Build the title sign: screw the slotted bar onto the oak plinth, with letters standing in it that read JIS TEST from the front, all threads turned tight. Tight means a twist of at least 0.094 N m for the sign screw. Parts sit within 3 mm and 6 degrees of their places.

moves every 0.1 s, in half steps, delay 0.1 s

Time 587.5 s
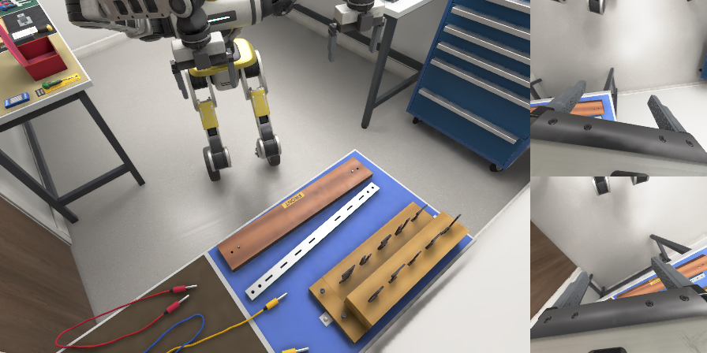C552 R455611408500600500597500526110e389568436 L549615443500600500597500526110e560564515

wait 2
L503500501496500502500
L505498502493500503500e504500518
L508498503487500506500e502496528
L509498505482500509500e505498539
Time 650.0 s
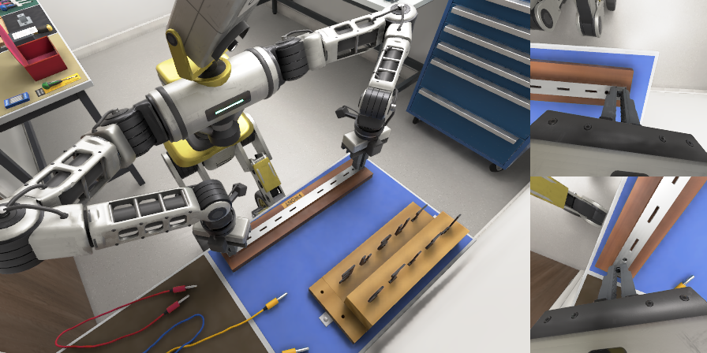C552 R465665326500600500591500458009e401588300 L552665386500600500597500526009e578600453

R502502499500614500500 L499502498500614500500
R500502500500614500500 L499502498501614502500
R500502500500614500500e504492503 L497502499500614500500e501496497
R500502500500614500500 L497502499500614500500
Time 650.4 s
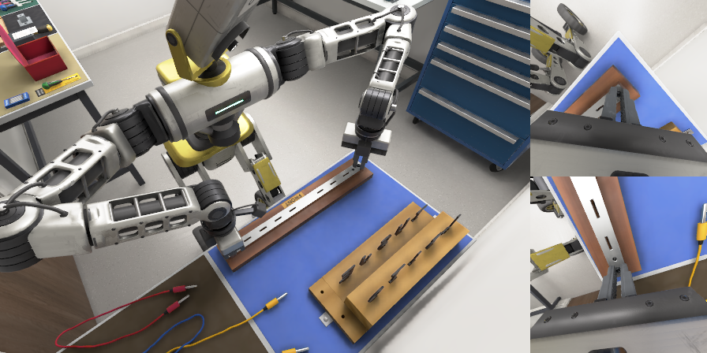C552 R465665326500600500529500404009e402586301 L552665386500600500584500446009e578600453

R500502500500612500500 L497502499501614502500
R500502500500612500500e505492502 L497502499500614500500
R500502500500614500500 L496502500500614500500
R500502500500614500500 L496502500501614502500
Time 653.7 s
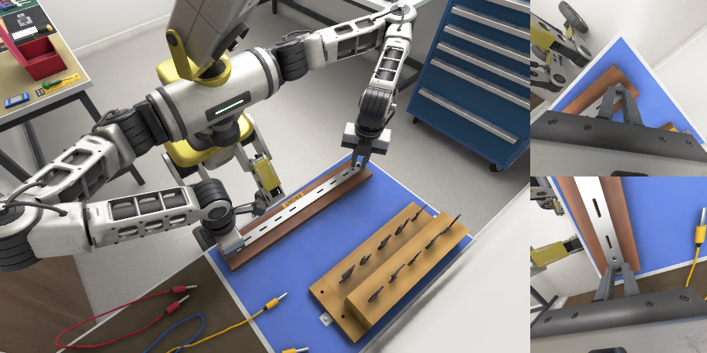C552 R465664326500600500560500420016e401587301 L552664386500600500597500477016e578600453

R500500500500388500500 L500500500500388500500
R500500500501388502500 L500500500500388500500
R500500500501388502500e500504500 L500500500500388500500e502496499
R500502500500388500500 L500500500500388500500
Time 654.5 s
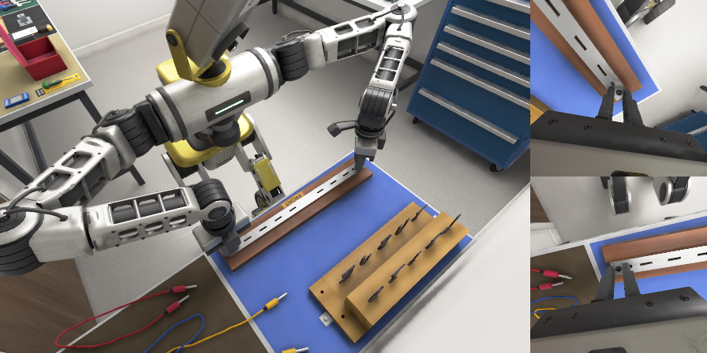C552 R465664326500600500566500575016e401590300 L552664386500600500502500600016e578600452

R500500500500388500500 L500500500500388500500e499496498
R500500500500402500484 L500500500500402500484
R500500500500480500500e503496501 L500500500500480500500
R500500500500564500500 L500502500500564500500
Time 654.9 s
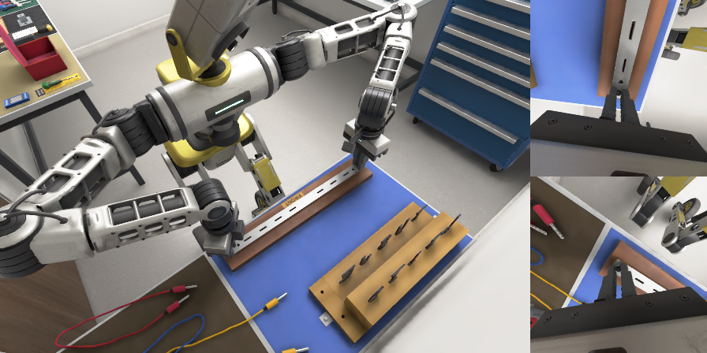C552 R465664326500600500516500599008e400591300 L551664386500600500449500586009e578600452

R500500500500604500500 L500502500500604500500
R500500500500612500500e503494501 L500502500500612500500e498498501
R500500500500614500500 L500502500500614500500
R500500500500614500500 L500502500500614500500
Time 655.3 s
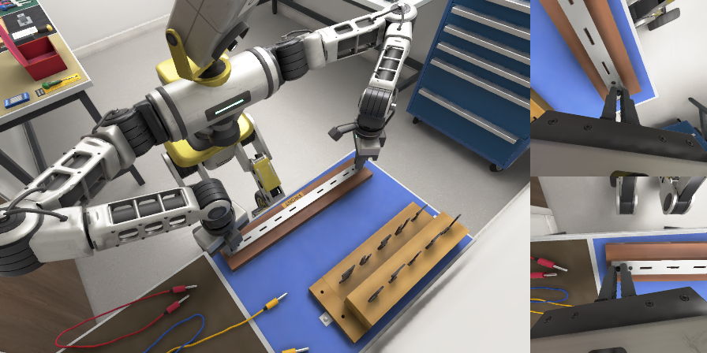C552 R465664326500600500582500557008e401590300 L551664386500600500526500597008e578600452

R500500500500612500500e501492502 L500502500500612500500
R500500500500612500500 L500500500498612501500
R500500500500612500500 L499500498499614503500e499498498
R500500500500612500500 L499500498500614500500
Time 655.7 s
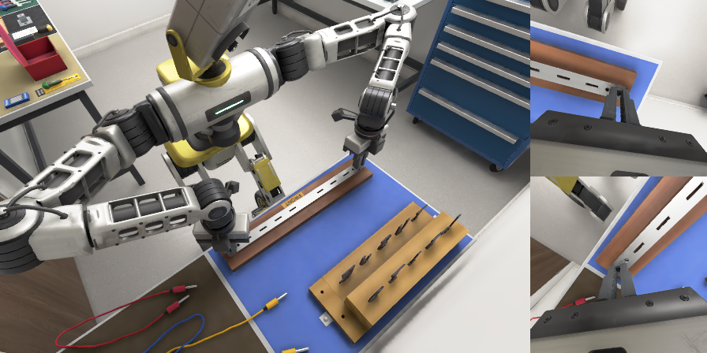C552 R465664326500600500597500477008e401588300 L552664386500600500589500545008e578600453

R500500500499612498500e501492502 L499500498500612500500
R500500500499606498500 L499500498500604500500
R500500500500568500500 L499500498498566501500
L499500498498526501500
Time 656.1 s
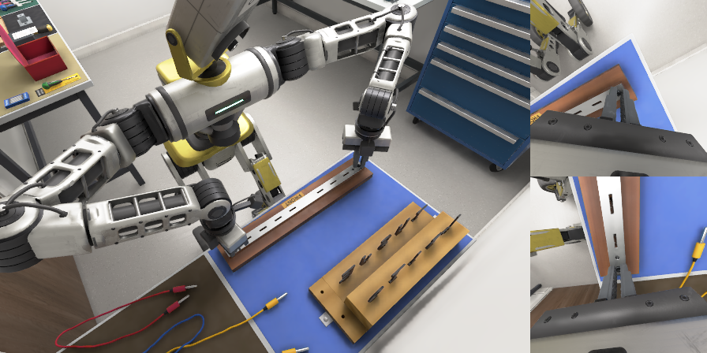C552 R466664326501600499560498420000e401587300 L552664386500600500598500478008e578600453

R496504502504504503500
R500502500
hold
hold
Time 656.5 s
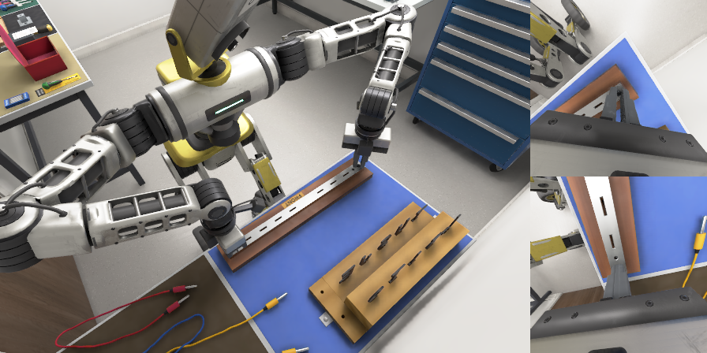C552 R465664326500600500558500419000e401587300 L552664386500600500597500475008e578600453

R500500500500500500500 L500502500500546500500
L500502500500594500500
L500504500500612500500
L499506498500612500500e501498497
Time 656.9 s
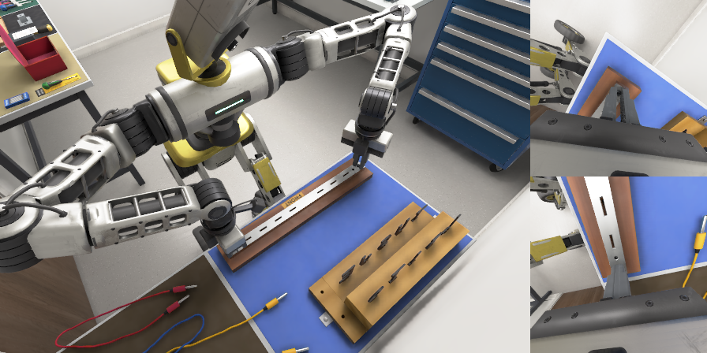C552 R465664326500600500558500419000e401587300 L552664386500600500571500429009e578601453

L500506500500614500500
L499508498500614500500
L498514501500614500500
L501514502502608499500e501500497
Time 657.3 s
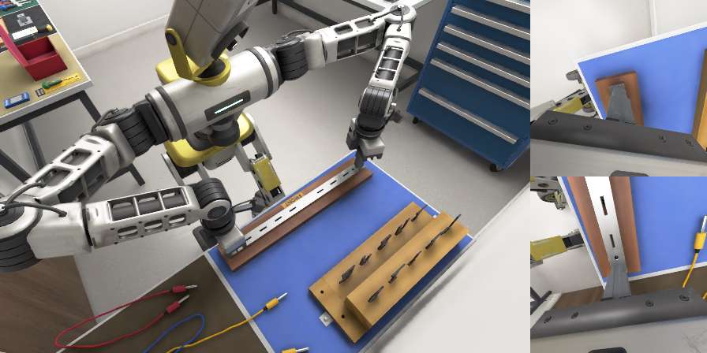C552 R465664326500600500558500419000e401587300 L551664385500600499495499400000e578601452

L504514503502566499500
hold
hold
L502502499500500500500
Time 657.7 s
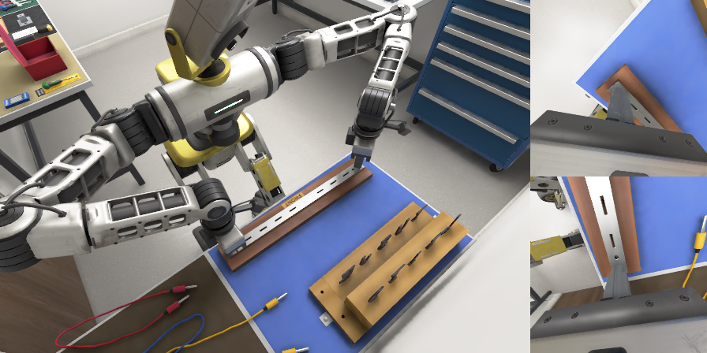C552 R465664326500600500558500419000e401587300 L551664385500600499466500406000e578600452

hold
hold
hold
hold
R500502500500460500516 L503502501500452500516
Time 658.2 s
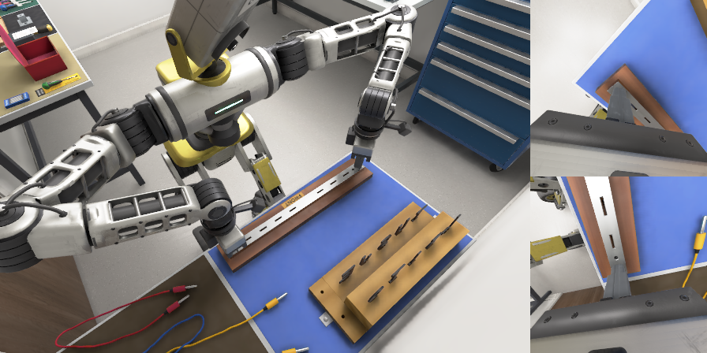C552 R465664326500600500558500419000e401587300 L551664385500600499466500406000e578601452

R500504500500418500500 L504502503500406500500
R500504500500402500500e499506498 L504504503500388500500
R500502500500402500500 L503502501500388500500
R500500500500402500500 L503500501501388502500e499496503
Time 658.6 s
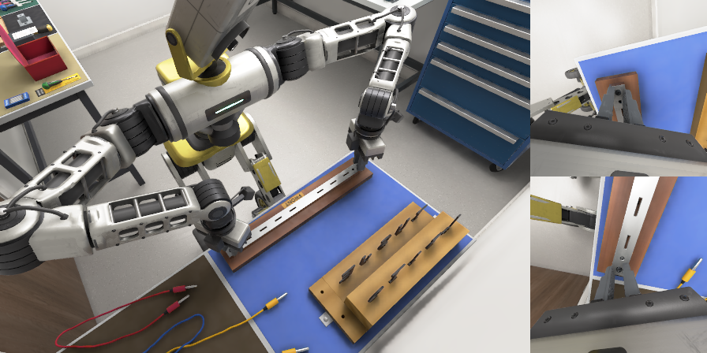C552 R465664326500600500593500463016e401589300 L552664386500600499530499404016e578601453

R500500500500402500500 L500500500501388502500
R500500500501402502500e502500499 L500500500500388500500
R500500500501402502500 L500500500500386500500
R500500500500402500500 L500500500500386500500
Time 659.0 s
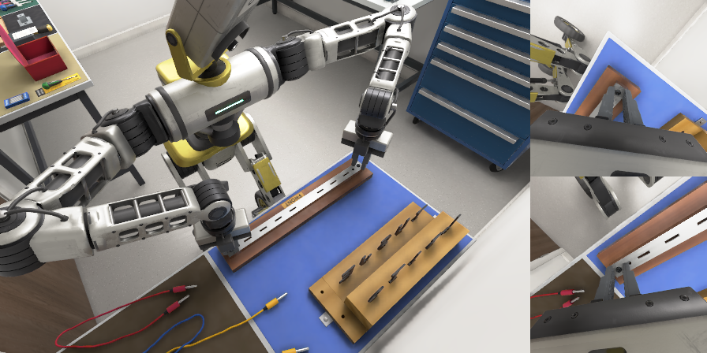C552 R465664326500600500590500543016e401590300 L552664386500600499595500468016e578601453

R500502500500404500500e499506498 L500500500500388500500
R500500500500402500500 L500500500500388500500
R502500499500402500500e500500500 L500502500501388502500e500496500
R500500500500402500500 L500502500501388502500
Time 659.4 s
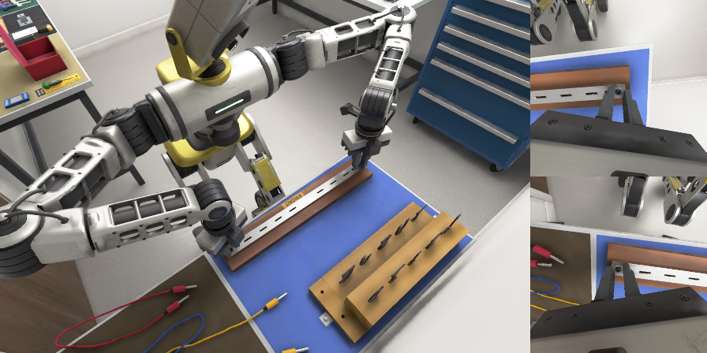C552 R465664326500600500539500592016e401591300 L552664386500600500587500549016e578601453

R500500500500416500484 L500500500500386500500
R500500500500488500500 L500500500500386500500
R500502500500568500500e503494501 L500500500500388500500e500496500
R500502500500606500500 L500500500500388500500
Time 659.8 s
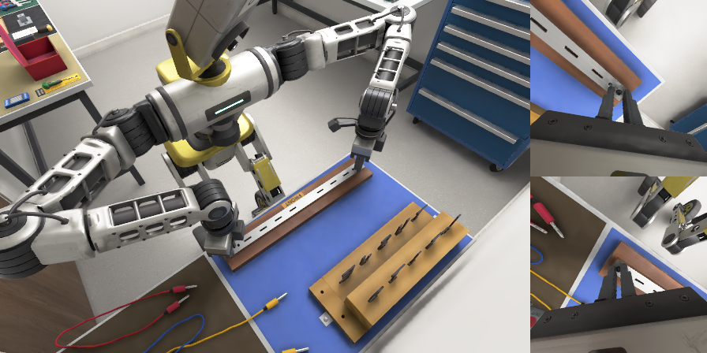C552 R465664326500600500529500596008e401591299 L552664386500600500522500598016e578601453

R500502500500614500500 L500500500500388500500
R500502500500614500500e503494501 L500500500500388500500
R500502500500614500500 L500500500498402501484
R500502500500616500500 L500500500498480501500
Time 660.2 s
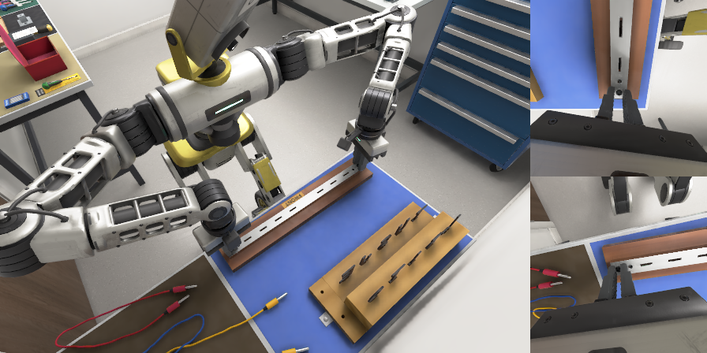C552 R465664326500600500590500544008e401590300 L552664386500600499446501584009e578601453

R500502500500618500500e503494501 L500500500500564500500e500496500
R500502500500618500500 L500500500500604500500
R500502500500616500500 L500500500500612500500
R500502500500616500500e501494502 L498500501500614500500
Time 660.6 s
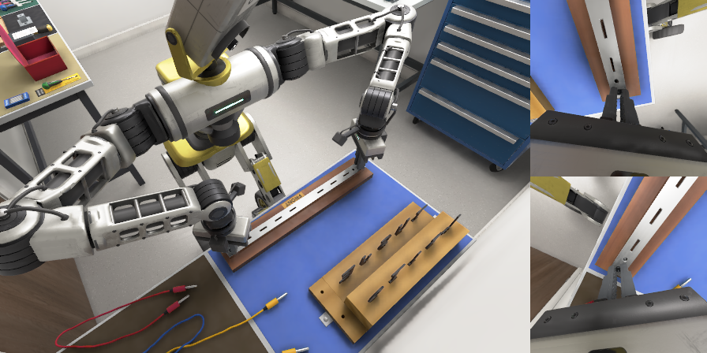C552 R465664326499600500596501472009e401589300 L552664386500600499494501600008e578601453

R500502500499610498500 L498500501500614500500
R500502500499572498500 L498500501500616500500e500498500
R500500500500530500500 L498500501500616500500
L499500503502616499500
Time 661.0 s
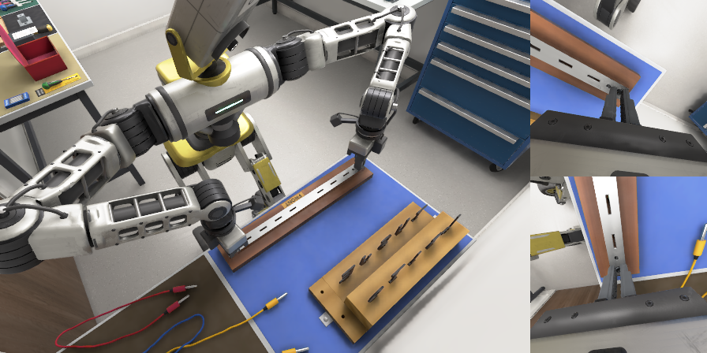C552 R465664326500600500563500422008e402588300 L552664385500600499576501565009e578601453

L499500503501616497500e500494500
L499500503499618498500
L501500502502612499500
L501500502502572499500
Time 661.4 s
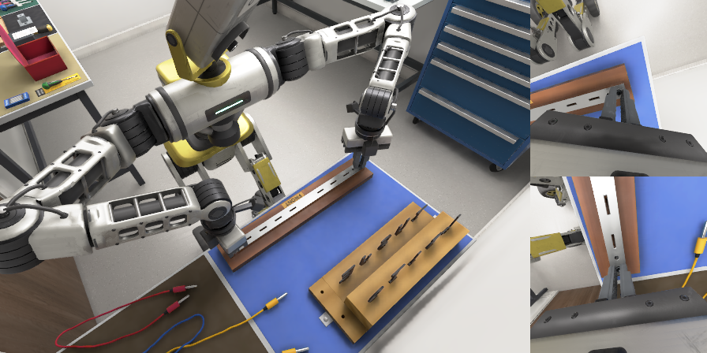C552 R465664326500600500562500421000e401588300 L552664386500600499599500488009e578601453

R501506497
R500500500 L500500500500500500500
hold
hold
hold
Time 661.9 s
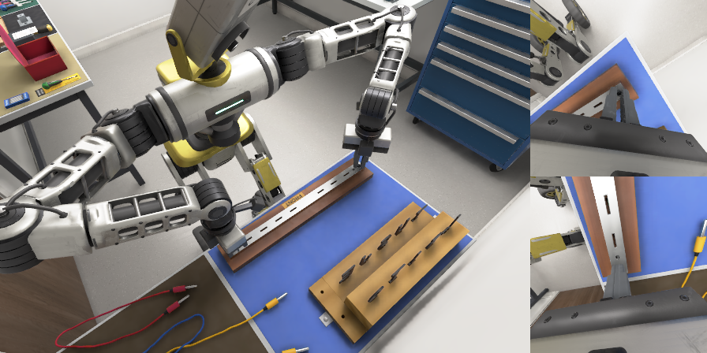C552 R465664326500600500562500421000e401588300 L552664386500600500598500478008e578601453

hold
L500500500500504500500
L500502500500544500500
L500502500500590500500
L500504500500612500500
L500506500500616500500e500500496
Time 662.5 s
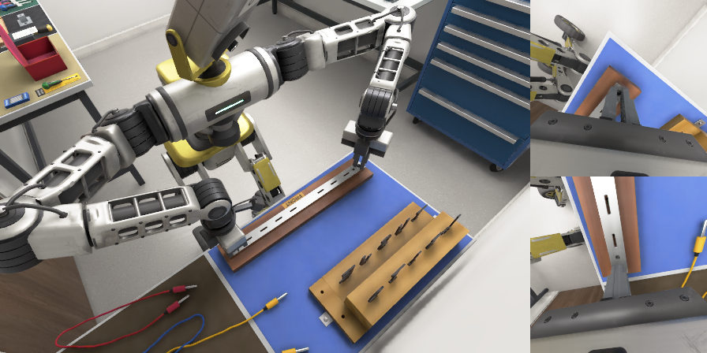C552 R465664326500600500562500421000e401588300 L552664386500600499581500441009e578601453

L500508500500616500500
L500508500499614498500
L502510499499614498500e500496500
L502510499500618500500
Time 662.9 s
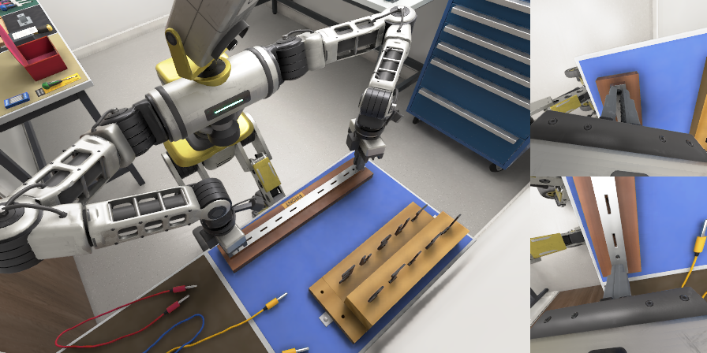C552 R465664326500600500562500421000e401588300 L552664386500600499501499400009e578601453

L502510499500618500500
L500510500500618500500
L500510500499616498500
L500510500500618500500
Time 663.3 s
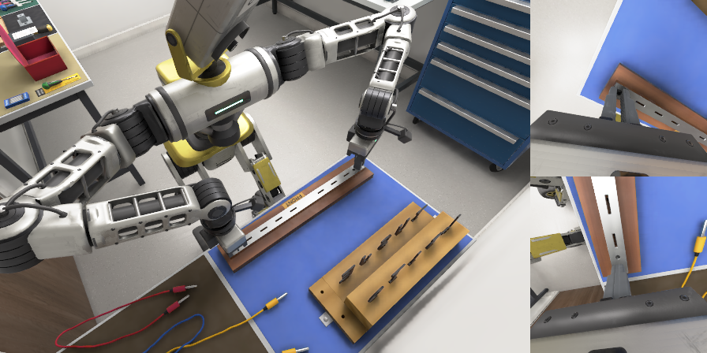C552 R465664326500600500562500421000e401588300 L552664386501600500426500433009e578602453

L499510498500618500500e501498497
L499508498500610500500e500498496
L499508498500570500500e500498496
hold
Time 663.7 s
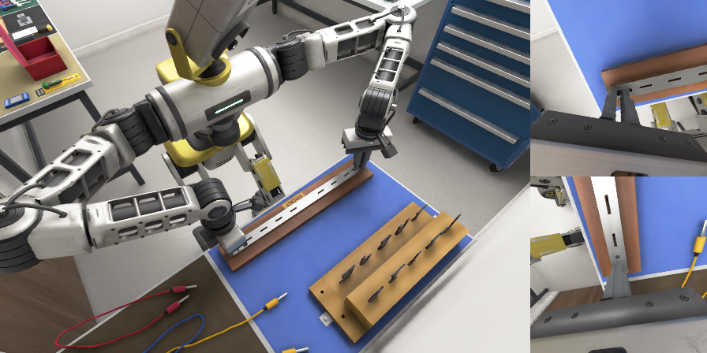C552 R465664326500600500562500421000e401588300 L552664386501600499400501496009e578601452

L498508501501508502500
hold
hold
R502502499500500500516
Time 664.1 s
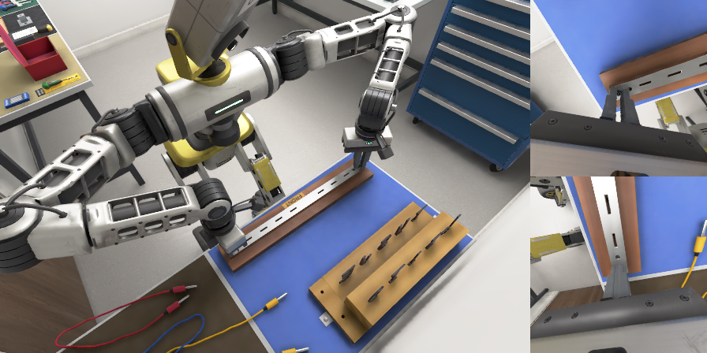C552 R465664326500600500562500421000e401588300 L552664386501600500400501499009e578601452

hold
R500504500500500500493
hold
hold
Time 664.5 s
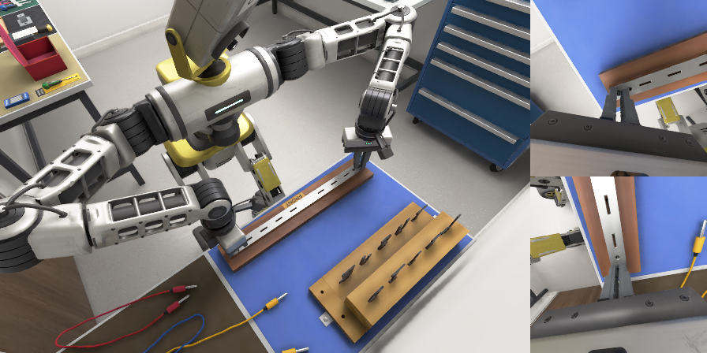C552 R465664326500600500562500421000e401588300 L552664386501600500400501499009e578601452

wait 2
R500504500500500500516
R500506500
R500506500500500500495
hold
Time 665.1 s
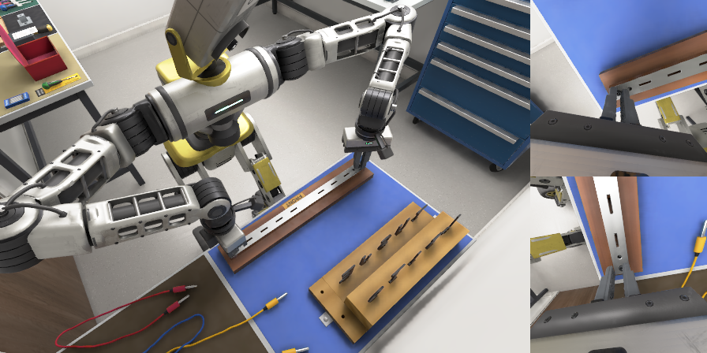C552 R465664326500600500562500421016e401588300 L552664385501600499400501499009e578601452

R500506500
hold
hold
R501508497500500500516
hold
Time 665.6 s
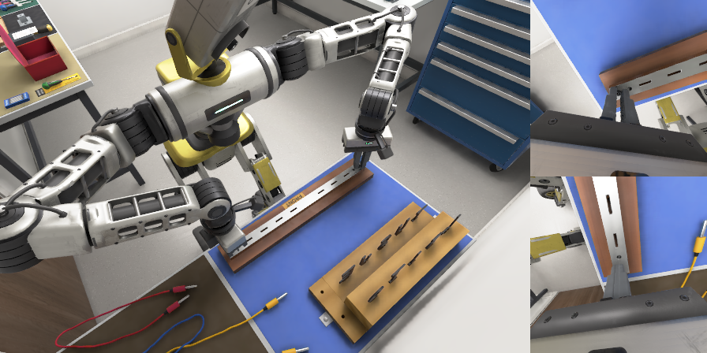C552 R465664326500600500562499421004e401588300 L552664386501600499400501499009e578601452

R501508497500500500495
R501508497
hold
hold
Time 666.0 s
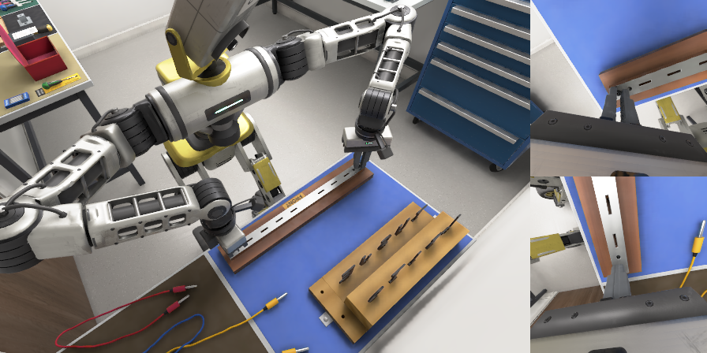C552 R465664326501600499562499421000e401588300 L552664386501600499400501500009e578601452

hold
R498510501501500502516
hold
R502512499501500502485
hold
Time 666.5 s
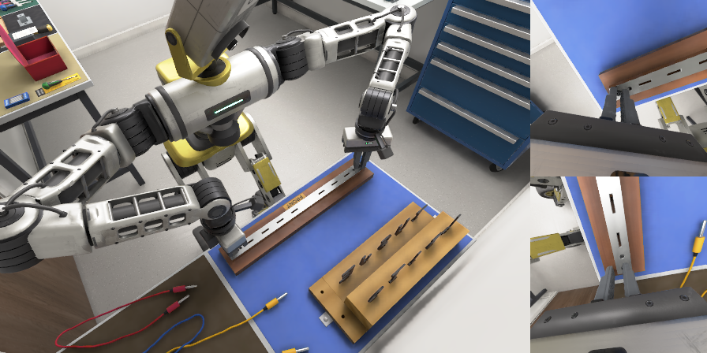C552 R466664325500600499562499421000e402588300 L552664386501600499400501500009e578601452

hold
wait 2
R498512501502500499516
R498514501
R498514501503500501495
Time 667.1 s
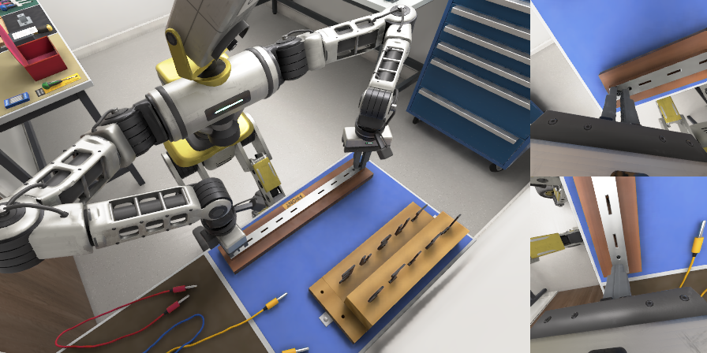C552 R465664326501600499562499422015e401588300 L552664386501600499400501500009e578601452

hold
hold
hold
hold
R497510504501500502516
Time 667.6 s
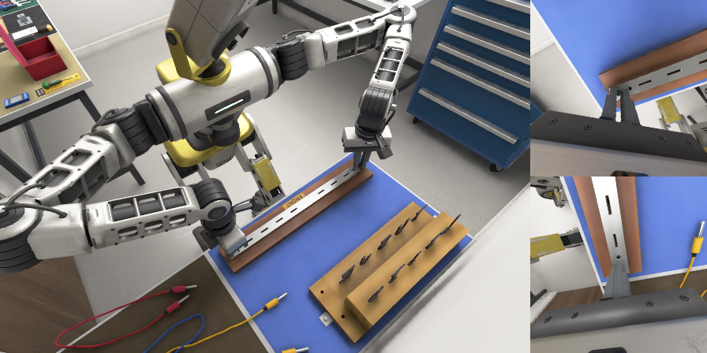C552 R466664325501600499562499422000e401588300 L552664386501600499400501500009e578601452

R497506504
hold
R500506500503500501484
hold
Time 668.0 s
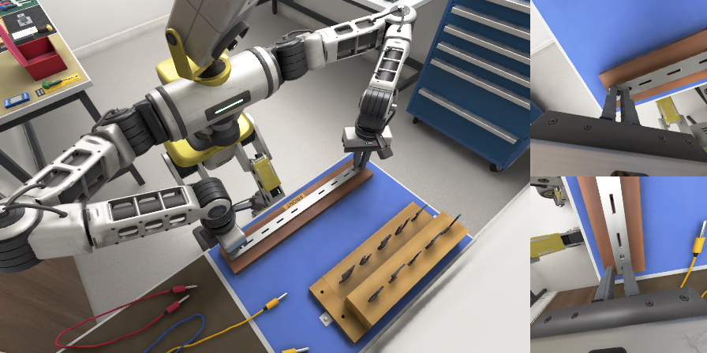C552 R465664326500600499562499422016e401588300 L552664386501600499400501500009e578601452

hold
hold
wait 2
R498508501500502500516
R498510501
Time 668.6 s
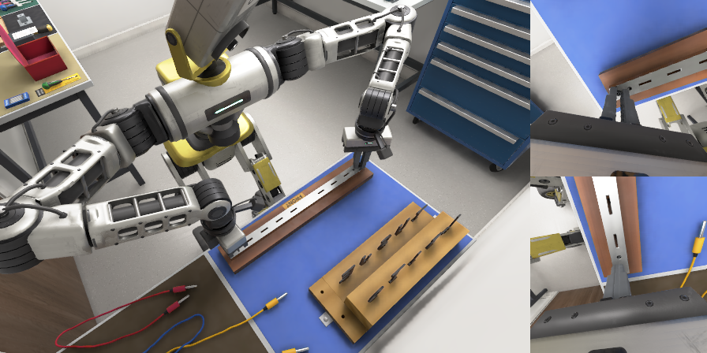C552 R465664326501600499562499421000e401588300 L552664386501600499400501501009e578601452

hold
R500510500501502502484
hold
hold
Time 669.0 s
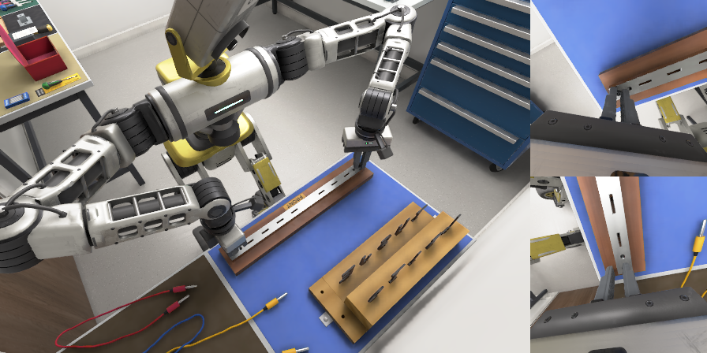C552 R465664326500600499561499421000e401588300 L552664386501600499400501501009e578601452

hold
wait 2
R498512501503498501516
R498512501503496501500
R501512497500498500488 L498508501500500500500
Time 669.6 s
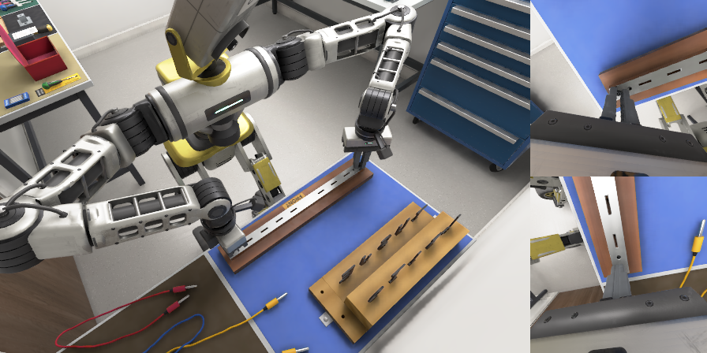C552 R465664326501600499562499421016e401588300 L552664386501600499400500500009e578601452

hold
hold
hold
hold
R499508503503500501516
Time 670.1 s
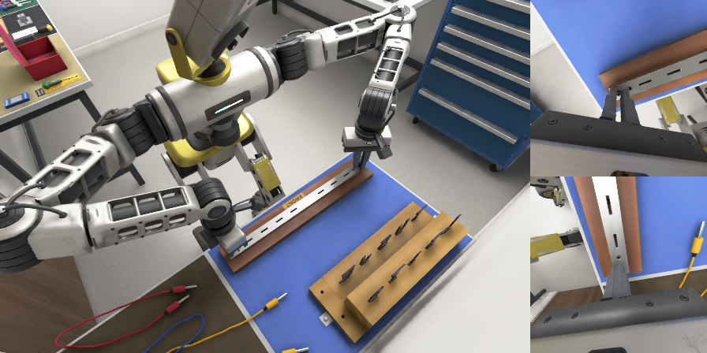C552 R466664326501600499562499422000e401588300 L552664386501600499400501501009e578601452

R499506503
R498506501
R499506498501500502484
hold
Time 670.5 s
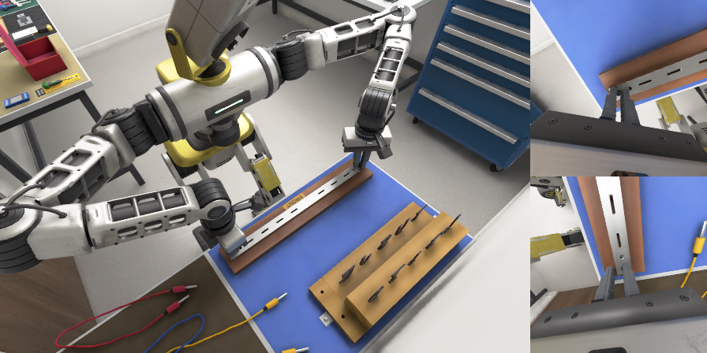C552 R465664326500600500562499422010e401588300 L552664386501600499400501500009e578601453

R500508500
R500508500500500500500 L500508500
hold
hold
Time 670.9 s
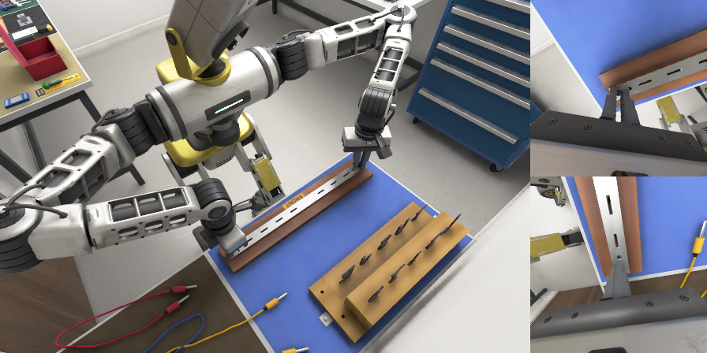C552 R465664326500600499562499422000e401588300 L552664386501600499400501501009e578601452

R498508501500500500516
R500510500
R500510500501502502495
hold
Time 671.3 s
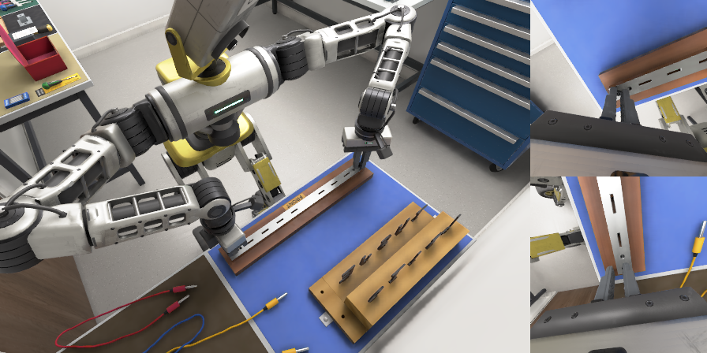C552 R465664326500600499562499422016e401588300 L552664386501600499400501500009e578601452

hold
hold
hold
R499512503503500501516
hold
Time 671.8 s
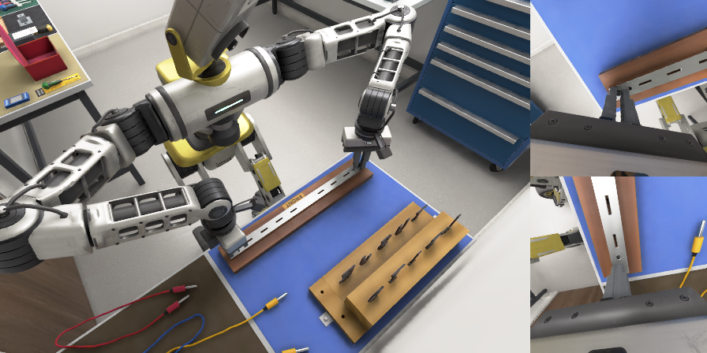C552 R466664326500600499562499421000e402588300 L552664386501600499400501501009e578601452

hold
R499512498500500500484
hold
hold
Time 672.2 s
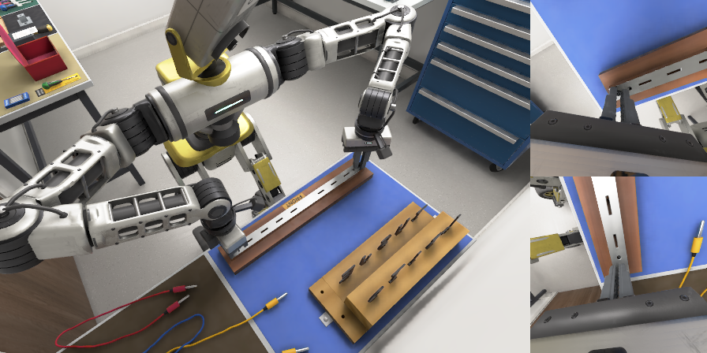C552 R465664326501600499562499421000e401588300 L552664386501600499400501501009e578601452

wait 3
R498508501503500501516
R498506501
hold
R500506500501498502500
